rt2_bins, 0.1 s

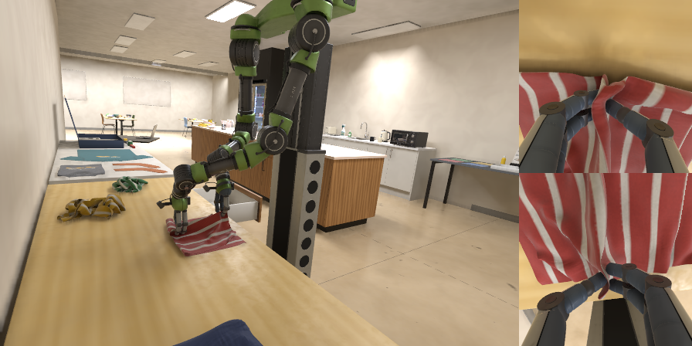R 271 3 879, 0 -1 -100, -5 -100 1, 0, tips 0 -7 141, 12 9 144, -12 9 145. L 453 0 833, 0 5 -100, -5 -100 -5, 0, tips 0 7 141, 12 -10 145, -12 -10 145. Base. Camera 784 1033 1309, -54 -81 -21, -84 54 7

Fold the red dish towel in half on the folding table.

0 127 128 129 128 128 128 255 128 128 128 128 128 128 128 128 128 128 128 136 128 128 128 255 128 128 128 128 128 128 128 128 128 128 128 128
